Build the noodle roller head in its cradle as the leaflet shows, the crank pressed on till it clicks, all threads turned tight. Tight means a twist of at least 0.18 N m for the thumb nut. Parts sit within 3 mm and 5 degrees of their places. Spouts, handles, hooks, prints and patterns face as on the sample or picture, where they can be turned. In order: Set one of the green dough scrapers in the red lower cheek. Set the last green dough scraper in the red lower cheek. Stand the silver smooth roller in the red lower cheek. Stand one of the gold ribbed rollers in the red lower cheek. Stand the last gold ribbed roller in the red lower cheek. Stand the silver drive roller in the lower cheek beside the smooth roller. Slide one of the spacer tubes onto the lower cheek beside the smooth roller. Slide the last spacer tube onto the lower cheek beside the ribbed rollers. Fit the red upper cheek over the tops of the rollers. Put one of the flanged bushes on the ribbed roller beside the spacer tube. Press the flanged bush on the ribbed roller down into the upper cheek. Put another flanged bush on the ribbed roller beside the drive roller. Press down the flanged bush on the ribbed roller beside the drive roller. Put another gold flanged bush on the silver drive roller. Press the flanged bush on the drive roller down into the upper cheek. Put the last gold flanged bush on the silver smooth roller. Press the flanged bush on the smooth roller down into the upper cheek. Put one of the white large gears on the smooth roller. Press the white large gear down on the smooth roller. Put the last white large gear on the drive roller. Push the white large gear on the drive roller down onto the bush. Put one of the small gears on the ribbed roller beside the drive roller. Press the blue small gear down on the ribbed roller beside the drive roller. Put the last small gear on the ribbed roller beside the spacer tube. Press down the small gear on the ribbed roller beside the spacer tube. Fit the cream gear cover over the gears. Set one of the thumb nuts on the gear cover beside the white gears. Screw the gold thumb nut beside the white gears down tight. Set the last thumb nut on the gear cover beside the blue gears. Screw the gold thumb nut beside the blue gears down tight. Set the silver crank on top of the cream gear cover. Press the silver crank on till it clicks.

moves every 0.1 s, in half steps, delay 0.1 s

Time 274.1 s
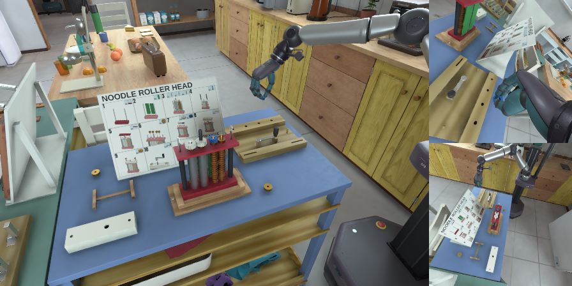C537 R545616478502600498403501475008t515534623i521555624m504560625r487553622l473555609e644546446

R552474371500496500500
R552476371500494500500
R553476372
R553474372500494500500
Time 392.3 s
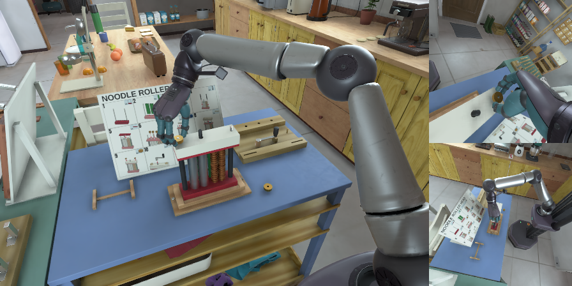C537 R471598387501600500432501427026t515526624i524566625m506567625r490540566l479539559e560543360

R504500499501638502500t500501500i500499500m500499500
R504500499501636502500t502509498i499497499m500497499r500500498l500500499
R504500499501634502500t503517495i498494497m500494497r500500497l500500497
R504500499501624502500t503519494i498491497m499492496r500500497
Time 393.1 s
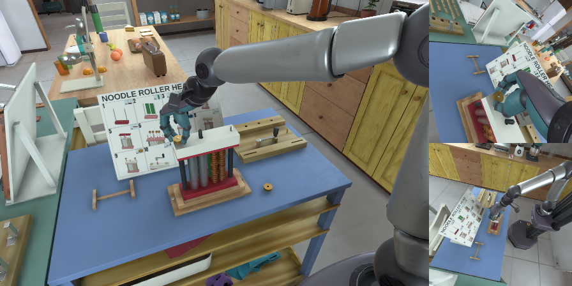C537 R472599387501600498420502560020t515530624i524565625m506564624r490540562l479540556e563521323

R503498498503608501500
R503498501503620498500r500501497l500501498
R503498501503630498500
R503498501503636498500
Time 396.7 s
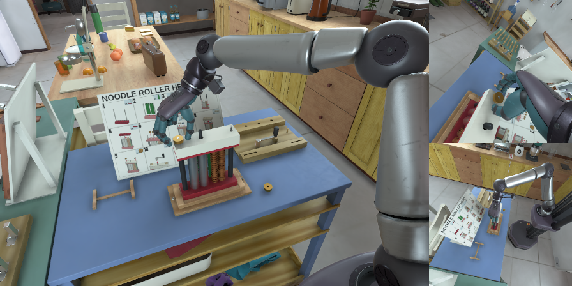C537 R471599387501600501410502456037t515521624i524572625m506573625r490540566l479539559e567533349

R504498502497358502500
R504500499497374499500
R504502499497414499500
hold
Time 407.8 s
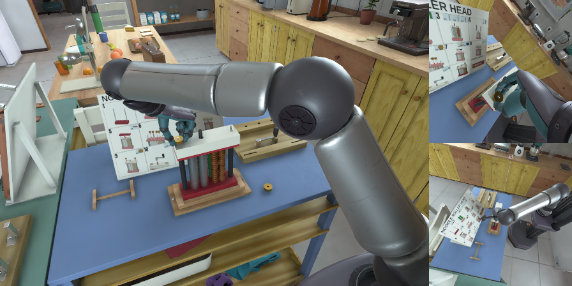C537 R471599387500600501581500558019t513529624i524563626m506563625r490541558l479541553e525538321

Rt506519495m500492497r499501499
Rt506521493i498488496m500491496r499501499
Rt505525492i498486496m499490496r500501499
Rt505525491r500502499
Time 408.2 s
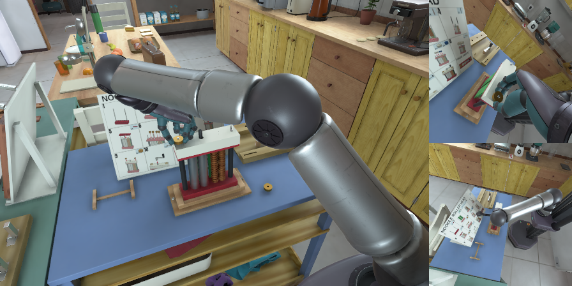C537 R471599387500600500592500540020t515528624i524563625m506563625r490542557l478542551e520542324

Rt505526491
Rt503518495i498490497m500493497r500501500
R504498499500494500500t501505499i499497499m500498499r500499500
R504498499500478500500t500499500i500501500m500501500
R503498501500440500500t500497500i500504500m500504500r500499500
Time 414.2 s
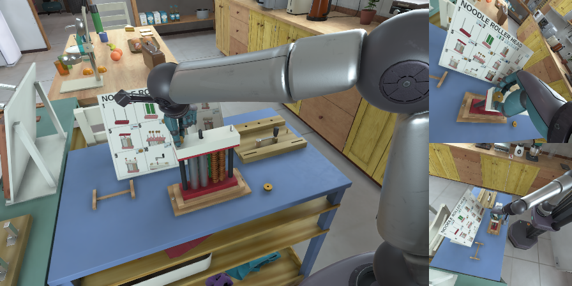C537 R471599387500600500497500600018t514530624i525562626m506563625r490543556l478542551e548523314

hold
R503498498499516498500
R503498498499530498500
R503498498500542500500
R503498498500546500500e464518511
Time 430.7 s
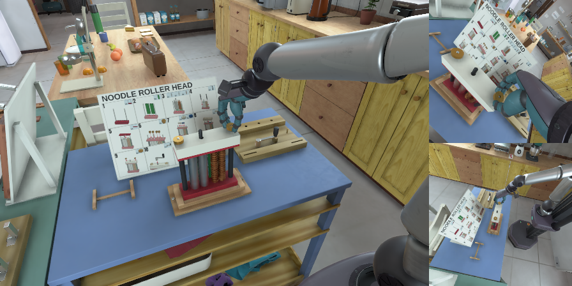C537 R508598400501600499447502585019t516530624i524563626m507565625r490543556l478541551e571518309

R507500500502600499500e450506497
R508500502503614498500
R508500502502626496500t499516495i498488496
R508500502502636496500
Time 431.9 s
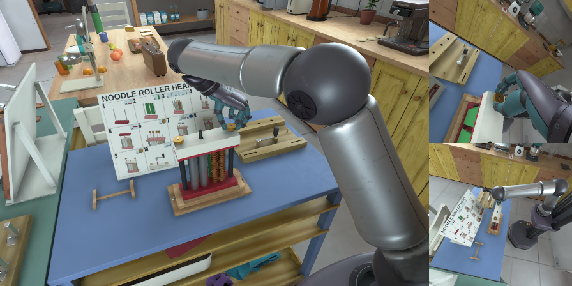C537 R508598401500600500600500507019t514528624i523560625m507563625r490543556l478541551e532534325

hold
hold
hold
hold
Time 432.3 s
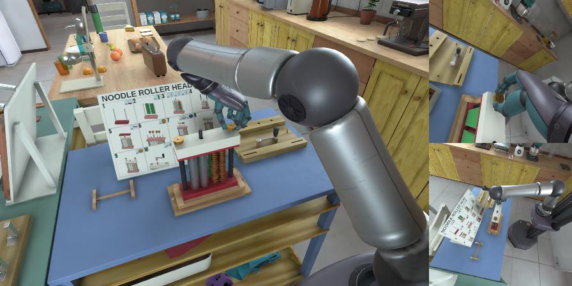C537 R508598401501600500600499500019t514528624i523561625m507564625r490543556l478541551e531535326

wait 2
R503498498500500500500
hold
Rt502519494i499492497
hold
Rt501514496i499494498m499494497
R503500498500494500500t500504499i499498499m500498499
R505500497500480500500t500498500i500501500m500501500
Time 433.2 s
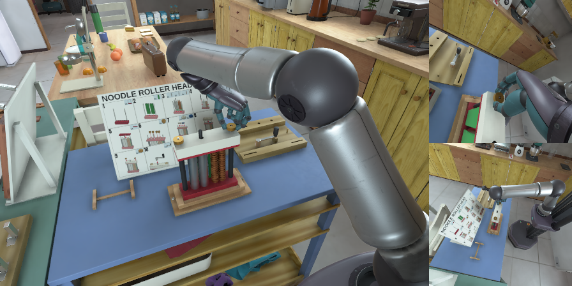C537 R508598401501600500600499500019t514528624i523561625m507564625r490543556l478541551e531535326

R504500495500442500500t500497500i500503500m500503500
R505500497498406501500t500495500i500507500m500505500
R502500496498380501500t500494500i500510500m500507500r500499502l500499504
R503498498500370500500t500494500r500498506l500499503
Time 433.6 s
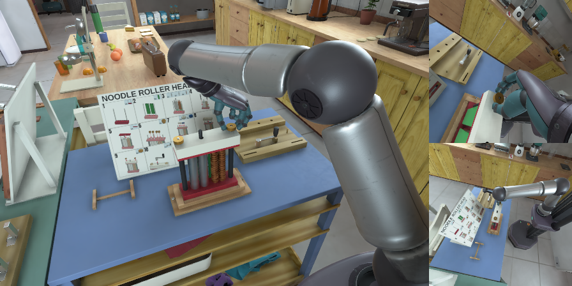C537 R508598400501600500597500526027t515524624i523565625m507567625r490543556l478541551e535531321

R501498497500366500500t500498500r500499504l501497504
R501498497500364500500t500501500r500498506l501499504
R501498497501364502500l501500504
R501496497501366502500
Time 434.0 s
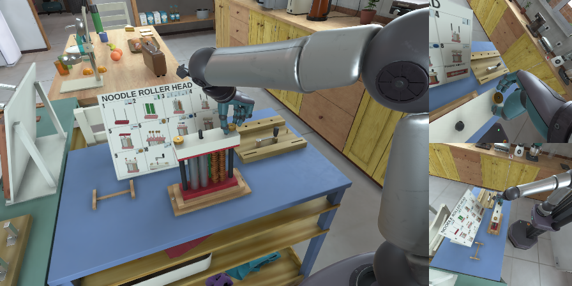C537 R509599401501600499554501584038t515520624i523572625m507572625r490541562l479539556e552522312

R501496497501378502500r500500502l500500502
R502496499501390502500
R502496499502400503500e551494498
R504496499502406503500r500500501
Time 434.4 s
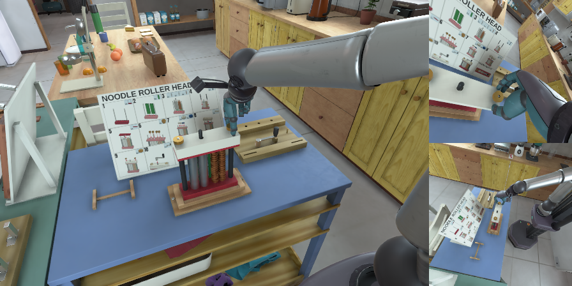C537 R508599400502600498485502599037t515521624i523572625m507572625r490540565l479539559e566518308

R506494501502408503500e536500522
R503496501502408503500
R501494502501406504500e527506549
R501496502499402503500
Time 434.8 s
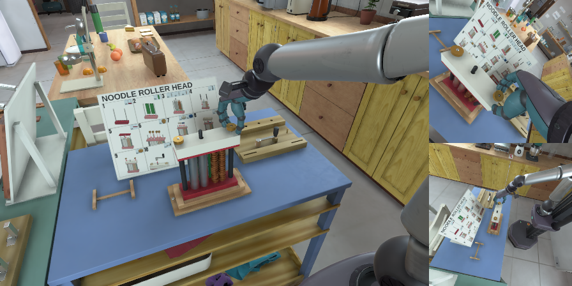C537 R509599400502600499437502577037t515521624i523572625m507572625r490540566l479539560e572518310

R501494502499394503500
R502496499499382503500
R502496499498372504500
R503498501498368504500
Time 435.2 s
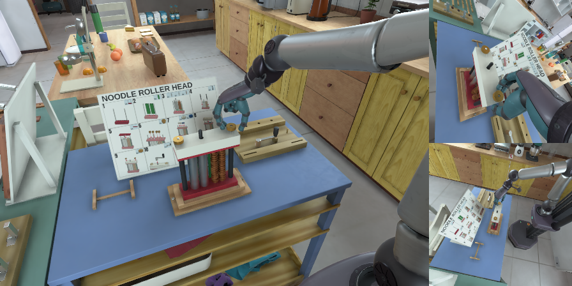C537 R508598400502600500404502529037t515521624i523572625m507572625r490540566l479539560e575520322

R503498501498366504500
R504500499499366503500
R503500498498366501500
R503500498497366499500
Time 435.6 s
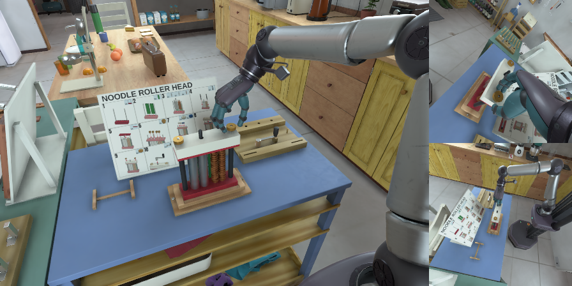C537 R508598400501600500411501455037t515521624i523572625m507572625r490540566l479539560e575528342

R503500501497392499500
R503500501499434498500
hold
hold
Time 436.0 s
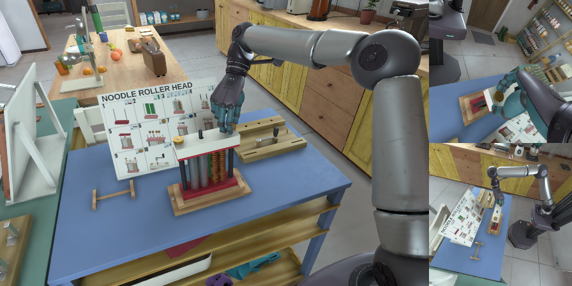C537 R508598401500600500456500410037t515521624i523572625m507572625r490540566l479539560e569539356

hold
hold
R499500496500506500500t500507500i500494500m500494500
R498498494500520500500t500502500i501500500m499500500
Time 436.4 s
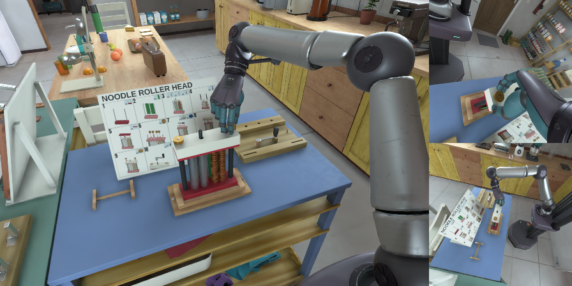C537 R508598400501600500459500409037t515521624i523572625m507572625r490540566l479539560e568540357

R499498496500554500500t501508499i500497500m499497500r500500498l500500499
R501498497500592500500t500504500i500496500m500496500r499500500l501500500
R502498499500620500500i500496500m500496500r500500501
R503498498500632500500t500497500i500496500m500496500r500500501
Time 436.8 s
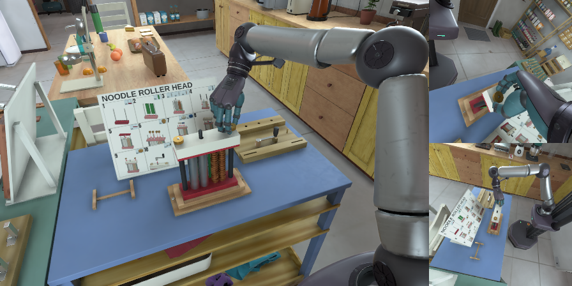C537 R508598400501600500438501422027t515526624i524568625m506568625r490540565l479539559e571535352

R503498498503636501500i500496500m500496500
R503500498503636501500i500496500
R504500499503636501500t501508499i500499500m500499500r500500499l500500499
R506500501503634501500t501516497i499497499m500496498r500500497l500500498
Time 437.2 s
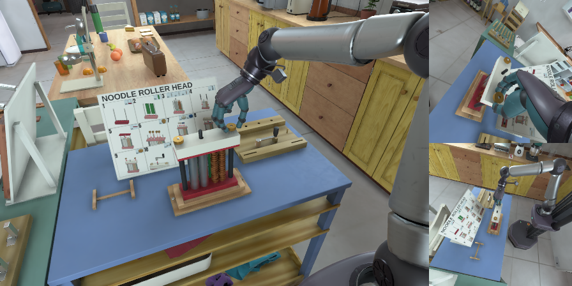C537 R508598400502600499401502486025t515524624i524563625m506564625r490540566l479539560e576524333

R506498501503624501500t502521494i499494497m500493496l500500497
R503498501503612501500t501517495i499492497m500491496r500500497
R503498501503602501500t501517495i499490497m499489496r500500497l501500497
R503498501503596501500t500516496i498491498r500500497e478492448
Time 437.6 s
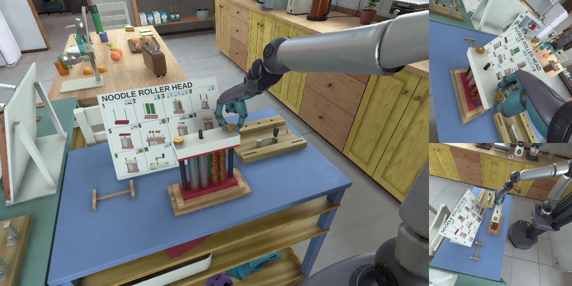C537 R508599400502600499417502555020t516530623i524563625m507565625r490540563l479539557e574519316

R503498501503592501500t499511498i499494499m499492498r500500497l501501498
R504498499503594501500t499513496i499493498r500500497l500500498e467500471
R504498499502598499500t500515496m500491497l500500498
R506498501502602499500t500517495i498491497m500490496r500501498l500500498
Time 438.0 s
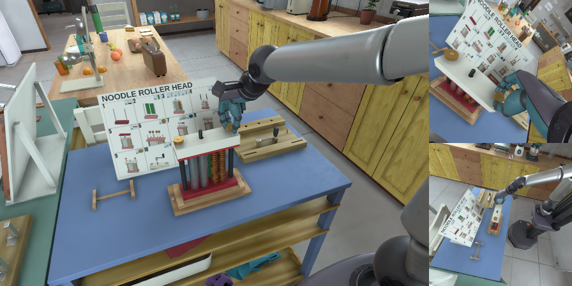C537 R508599400501600499457501590020t516529624i524563625m506565625r490540559l479540554e570518308

R506498501502612499500m500489496l500501498
R506498501503622498500r500501499
R506498501503630498500r499501499l500501499
R506498501503634498500e393534544
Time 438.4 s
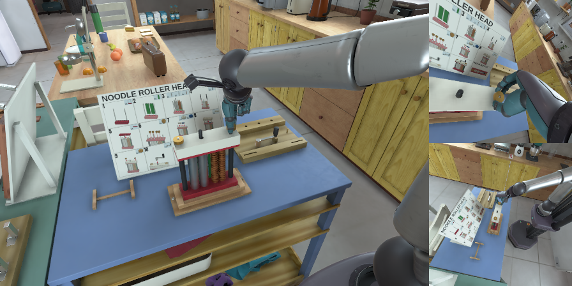C537 R508599400501600498517501599020t516529624i524563625m506565625r490541557l479540552e562519310

R507498500503636498500
R506500498502636499500t499518494m499491496r500501499l500501500
R506500498502636499500
R506500498500636500500
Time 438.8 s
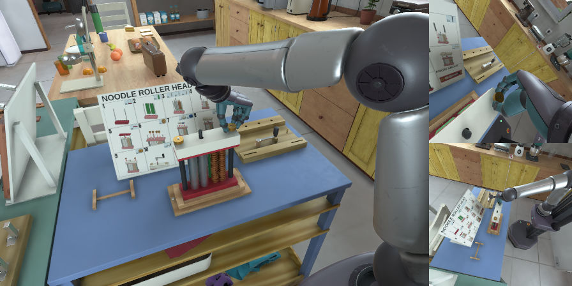C537 R508599400501600500581500559020t516528624i523562625m506563625r490542557l478541551e544525317

R505498497499610498500t500519494i499494498r500501499
hold
R503498498497528499500
hold
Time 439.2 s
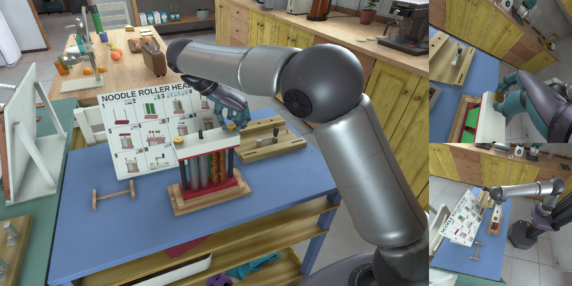C537 R508599400502600500600499499020t515528624i523562625m506563625r490543556l478542551e532535327

hold
hold
R503500498499494503500t500514497i499496499m500494498
R503500498499480503500t500504499i500499499m500498499
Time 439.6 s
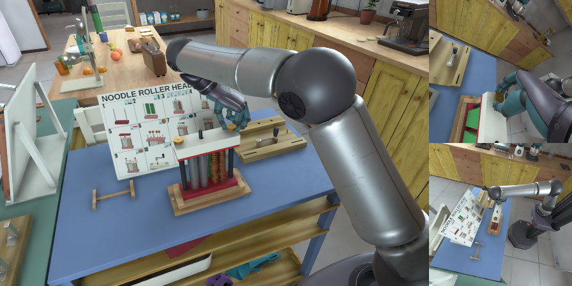C537 R508599400502600500600498495020t515528624i523562625m506563625r490543556l478542551e531536328

R503498498499444503500t500499500i500501500m500501500
R503500498498408501500t500497500i500503500m500504500
R503500498498380501500t499496500i500506500m500506500r500500501
R502500496498366501500t499494499i500508500m500507500r500499502l500500503
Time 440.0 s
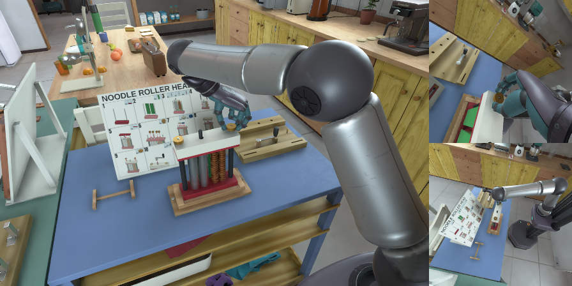C537 R508598401501600500598499519024t516525625i523563625m506565625r490543556l478542551e535532324

R501500497498362501500t499495499i500507500m500505500r500498506l501498505
R501498497498362501500t499498500i500504501r500499504l501497504
R498500497498362501500t500501500r500497504l501498504
R498498497499362503500r500498503l500499504
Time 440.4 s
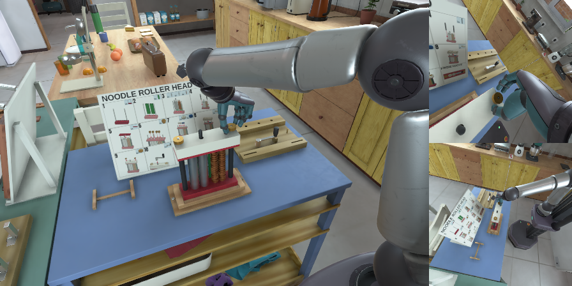C537 R509599401501600499559500581038t515519624i523572625m506572625r490541561l479540555e551522314

R499498496499374503500t500501500r500499503l500500503
R501496497501386504500
R501496497502396503500r500501502e553492494
R502496499502404503500
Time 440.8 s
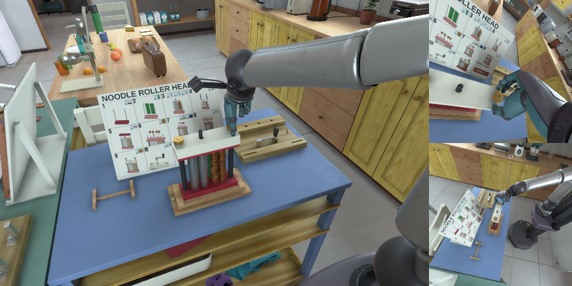C537 R508599400502600498490502599037t515521624i523572626m506572625r490539564l478539559e566518308

R503496501502408503500e538500518
R501496502502410503500
R501496502501408504500i501501500r500500501e532506546
R501496502501402504500
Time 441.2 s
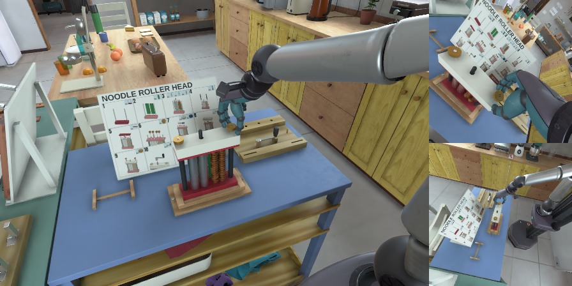C537 R508599400502600499440502580037t515521624i523572626m506572625r490540565l478539559e572518310

R503496501499396503500
R500496500499384503500
R500496500499372503500
R502496499499366503500
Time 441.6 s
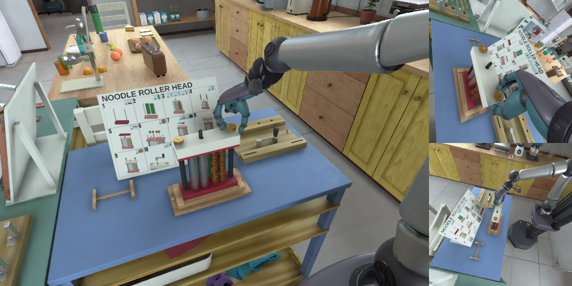C537 R508599400502600499406502534037t515521624i524573626m506572625r490540566l478539559e576520321

R503496501498364504500
R504498499497364502500
R504500499498364501500i499499500
R503500498498364501500
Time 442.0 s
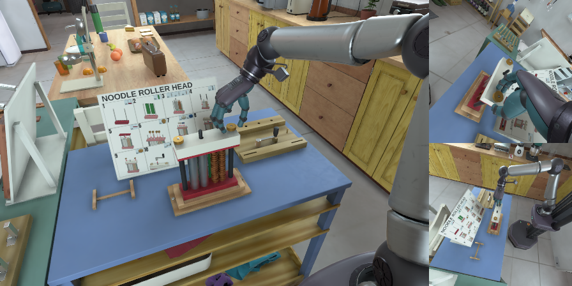C537 R508598400501600500409501459037t515521624i524573626m506572625r490540566l478539559e577528342

R503500498498384501500
R502500499499424498500
hold
hold
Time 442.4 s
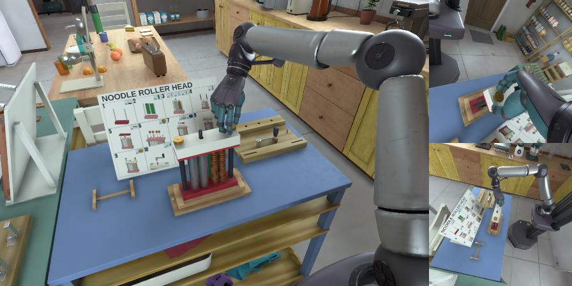C537 R508599400500600500454500411037t515521624i523572626m506572625r490540566l478539559e571539357

hold
hold
R501500497500508500500t500504500i500495500m501496500
R501500497500520500500t500506500i500494500m501495500
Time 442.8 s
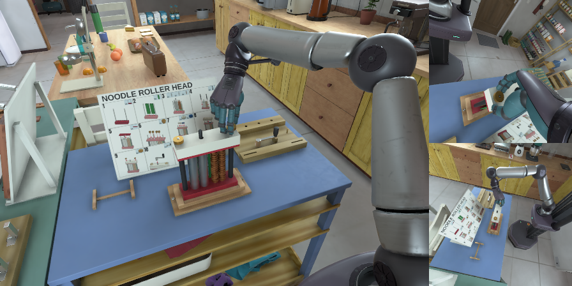C537 R508599400501600500459500409037t515521624i523572626m506572625r490540566l478539559e570541358

R501498497500556500500i500497499m500497499r500500499
R501498497500592500500i500495500m500496500r500501500
R503498498500618500500t500503500i500495500m500496500r500501500
R503498498502630499500t500503500r500500501
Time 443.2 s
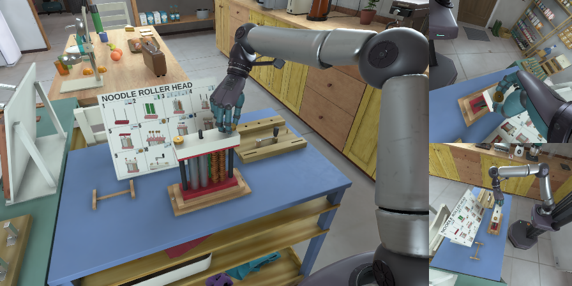C537 R508599400501600500437501422026t515526624i523567625m506567625r490540566l478539559e573536354

R504498499503634501500t500501500i500499500m499500500
R503498501503636501500t501508498i499495498m500497498r500500498l501500499
R504498499503636501500t502515495i499492497m500493497r500500497l501500497
R504500499503634501500t502519494i499490497m500492497r500500497
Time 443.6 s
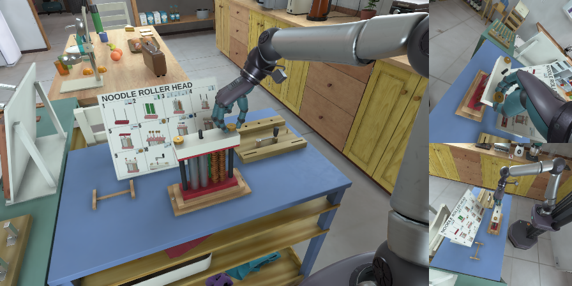C537 R508599400502600499401502486023t515527624i524564626m506565625r490540566l479539559e578524335

R503498498503624501500r500500497l501500497
R502498499503612501500i498489497m499492498r500500497
R502498499503602501500r500500497l500500498
R502498499503596501500t503517495m500492497r500500497l500500498e475494447
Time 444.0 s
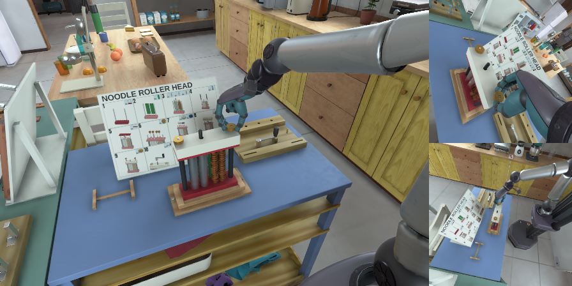C537 R508599400502600499417502556020t515529623i525564625m506564624r490540562l479539555e575519316

R503498498503592501500
R502498499502592499500r500501497l500501498e465500473
R502498499500596500500
R502498499502602499500
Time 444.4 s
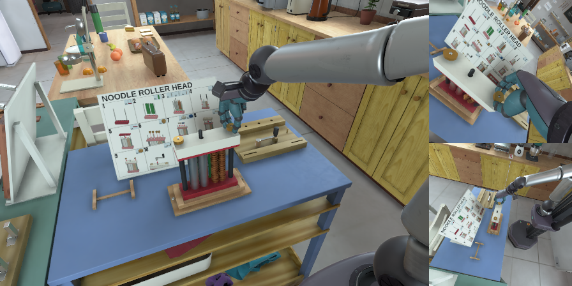C537 R508599400501600499457501590020t515529624i524564625m506564625r491540559l479540553e571518309

R502498499502612499500i498488496r499501499l500501499
R503498501503622498500
R503498501503630498500
R503498501503634498500r500501499l500501499
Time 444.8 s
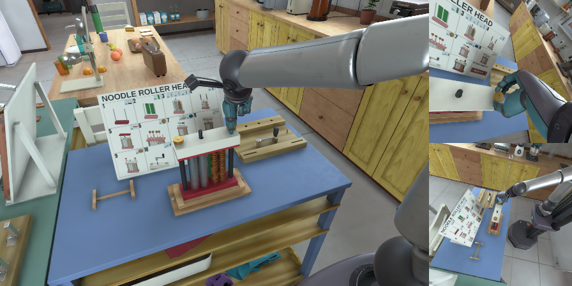C537 R508599400500600499517501599020t515529624i525564625m506564624r490542557l478541552e563519311

R503498498502636499500
R503498498502636499500
R503498498502636499500
R502498499499636498500
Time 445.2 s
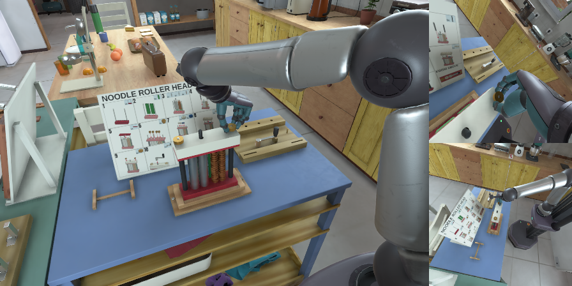C537 R508599400500600500581500559020t515529624i524563625m506563624r490542556l478542551e546525319

R502498499499610498500
R502498499497568499500
hold
R503498498
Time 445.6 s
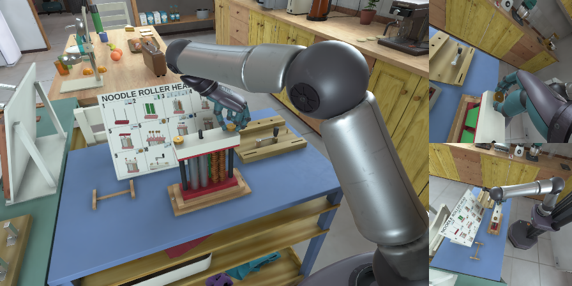C537 R508599400502600500600498499020t515529624i524563625m506564624r490542556l478542551e534534329

Rt503515496i498491497m500495498r500501499
hold
R503498498500498500500t502511497i498493498m500496498
R503498498500492500500t500503500i500498500m500499500r500499500
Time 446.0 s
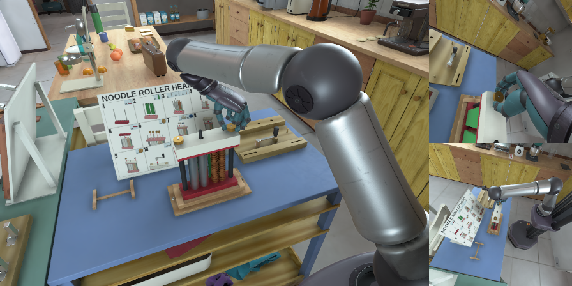C537 R508599400501600500600499495020t515529624i524564625m506564624r490543556l478542551e534535330

R503498498500478500500t500499500i500501500m500501500
R503498498498442501500t500497500i500503500m500503500
R502498499498406501500t500495500i500506500m500506500r500500501l500500501
R502498499499378503500t500494500i500507500m500508500r500499504l500500503
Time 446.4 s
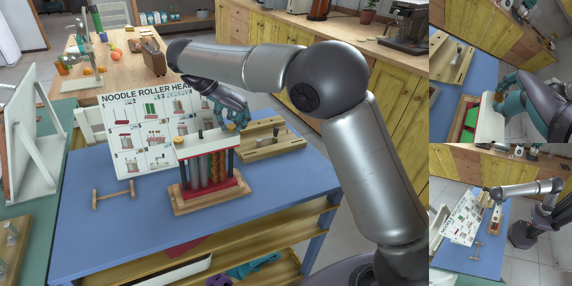C537 R508599400501600499600499507025t515526624i524566625m506565625r490542556l478542551e535533328

R503498498501368502500t500496500r500499503l500499503
R503498498501364502500m500502500r500499506l501498505
R501498497500364500500i499501500
R501498497500364500500l500500502
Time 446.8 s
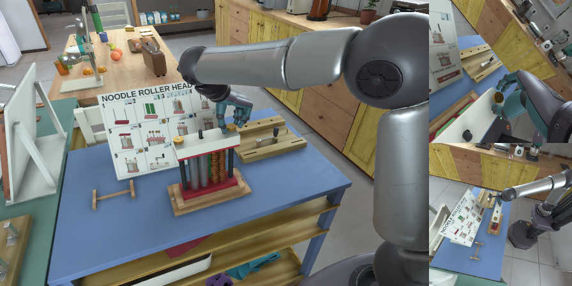C537 R508599400500600499571500571037t515521624i524572625m506573625r490541560l478541554e549523317

R501498497501368502500r500500502l500500502
R503496498501378502500r500500502
R503496498501390502500r500500502
R504496499501398502500r500500502l500500501e547492491
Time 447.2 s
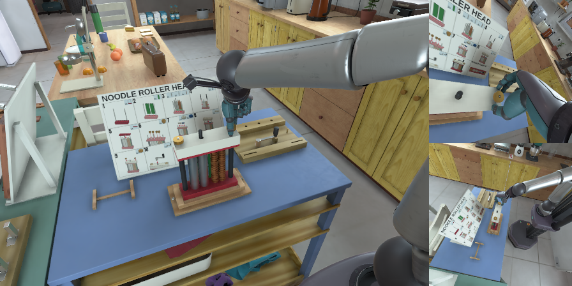C537 R508599400501600498503502600037t515521624i523573625m506572625r490541564l478540558e565519310

R503498501502404503500
R504496502501408504500e538500521
R504498502501410504500l501499501
R504496502499406503500e536508551
